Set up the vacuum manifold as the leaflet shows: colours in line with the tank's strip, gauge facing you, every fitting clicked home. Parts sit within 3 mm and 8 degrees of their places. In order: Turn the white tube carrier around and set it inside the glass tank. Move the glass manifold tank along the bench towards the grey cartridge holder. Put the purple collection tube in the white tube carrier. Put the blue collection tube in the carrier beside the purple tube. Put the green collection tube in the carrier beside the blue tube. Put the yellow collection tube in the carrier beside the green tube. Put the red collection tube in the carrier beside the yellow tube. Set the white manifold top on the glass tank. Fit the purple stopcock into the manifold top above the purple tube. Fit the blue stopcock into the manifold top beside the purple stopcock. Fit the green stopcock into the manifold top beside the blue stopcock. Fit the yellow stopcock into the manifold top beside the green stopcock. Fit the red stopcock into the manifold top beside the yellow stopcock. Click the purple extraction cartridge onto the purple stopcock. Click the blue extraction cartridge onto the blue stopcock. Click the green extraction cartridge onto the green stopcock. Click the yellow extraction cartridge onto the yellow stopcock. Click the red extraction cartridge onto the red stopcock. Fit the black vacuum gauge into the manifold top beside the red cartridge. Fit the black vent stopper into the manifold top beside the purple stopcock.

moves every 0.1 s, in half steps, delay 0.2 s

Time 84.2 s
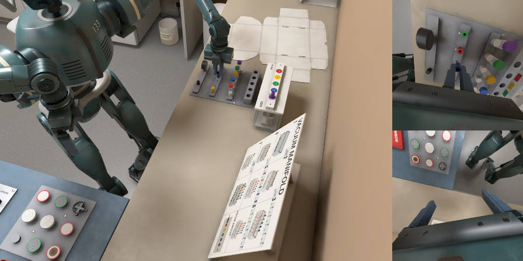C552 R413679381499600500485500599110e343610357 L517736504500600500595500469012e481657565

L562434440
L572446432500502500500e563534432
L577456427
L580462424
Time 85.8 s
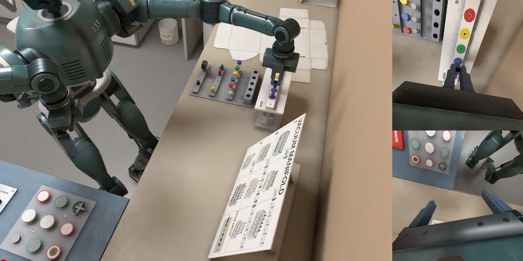C552 R413679381499600500485500599110e343610357 L565708458500600500595500468012e510665508

hold
L500502500
hold
L502502501
hold
L500500500
hold
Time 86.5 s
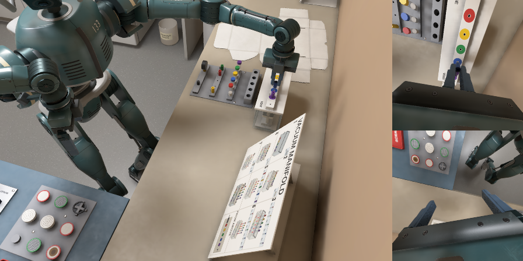C552 R413679381499600500485500599110e343610357 L565708458500600500595500468012e510665508

L500504500
L500512500
L500518500
L500516500
L500510500
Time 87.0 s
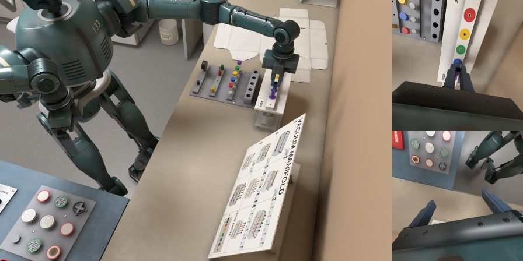C552 R413679381499600500485500599110e343610357 L565710458500600500595500468012e510665508

L500504500
hold
hold
L499510502
L499518502
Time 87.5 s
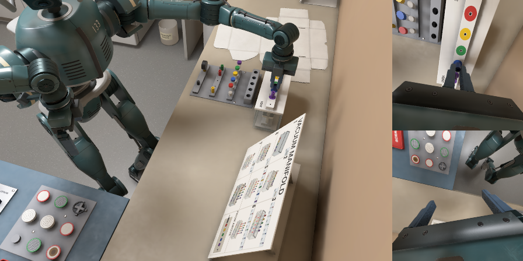C552 R413679381499600500485500599110e343610357 L565712458500600500595500468012e509667508

L501524503
L501532503
L501532503
hold
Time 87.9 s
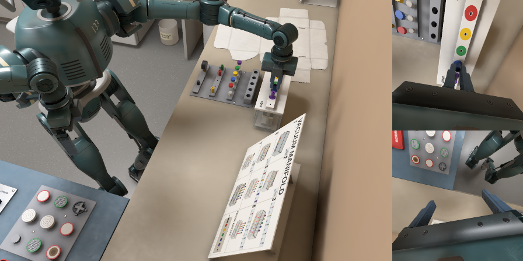C552 R412679381499600500485500599110e343610357 L565713458500600500595499468012e509667508

hold
L501516503
L500504500501500503513
L500502500
hold
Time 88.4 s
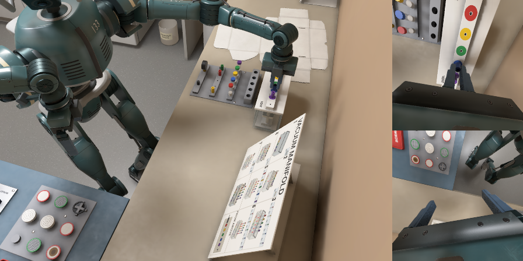C552 R413679381499600500485500599110e343610357 L565713458500600500595500468013e509667508

hold
hold
L500498500
L500494500
L499480502
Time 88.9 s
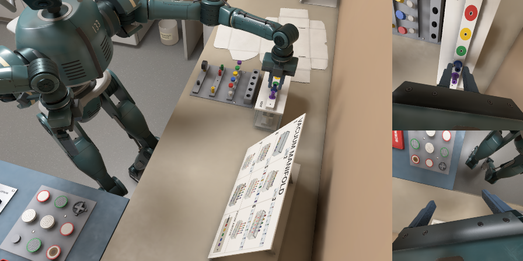C552 R413679381499600500485500599110e343610357 L565713458500600500595500468025e509667508

L497470507
L481476529
L463490553
L449508576
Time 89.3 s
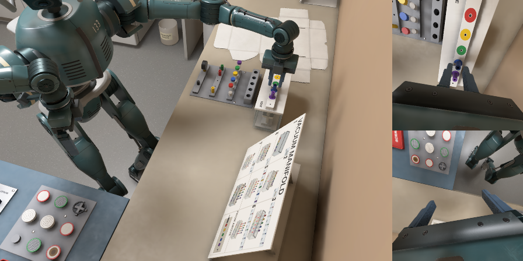C552 R413679381499600500485500599110e343610357 L564709459500600500595500468025e509666509

L443520584e472506612
L441528587e463498613
L440532589
L441534587
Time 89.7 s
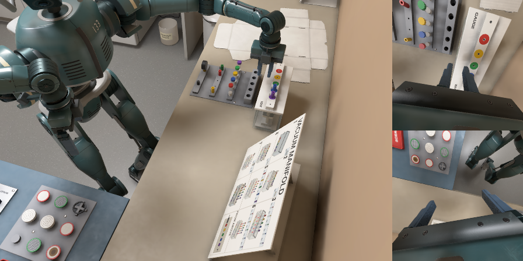C552 R413679381499600500485499599110e343610357 L555710473501600500595499468025e506667529

L440536589
L439536587499500502500
L440536585
L442538586
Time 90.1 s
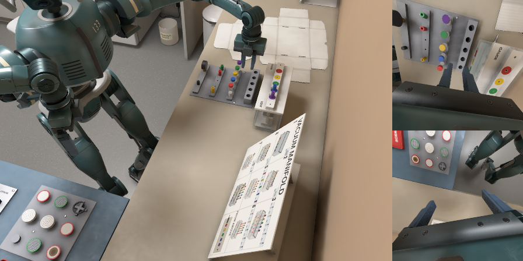C552 R413679381499600500485499599110e343610357 L542717492501600500595499468025e495665550

L444540586
L446546581
L450552572499498502500
L466550551
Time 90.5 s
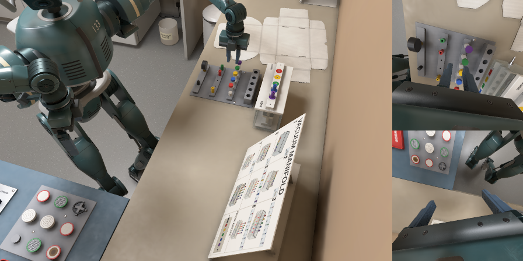C552 R413679381499600500485499599110e343610357 L530725510501600500595499468025e481656565

L480540530
L492524512
L498508504
hold
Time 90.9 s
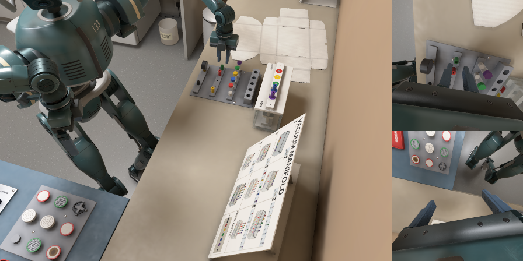C552 R413679381499600500485499599110e343610357 L522735521500600500595500469025e473650570

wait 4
L501498498
hold
L500500500
hold
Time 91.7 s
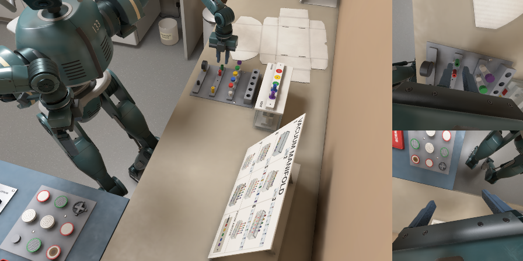C552 R413679381499600500485500599110e343610357 L522736522500600500595500469025e473650570

L499504502
L500514500
L498528499
L498532499
L497526501
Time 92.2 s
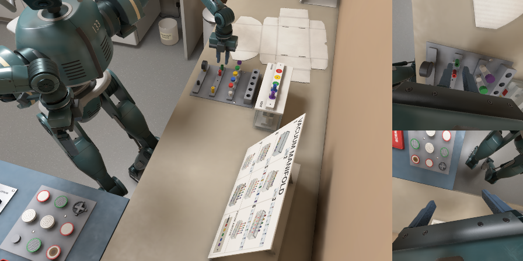C552 R413679381499600500485500599110e343610357 L522737522500600500595500469025e474651570

L500514500
L500506500
hold
L500500500500500500475
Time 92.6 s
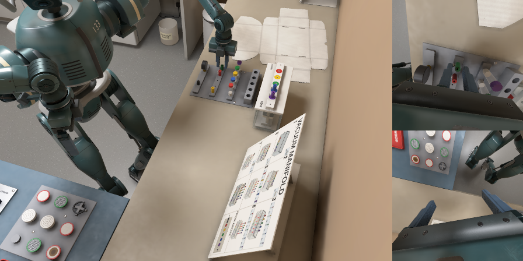C552 R413679381499600500485500599110e343610357 L522742522500600500595500469025e476652569

hold
hold
hold
hold
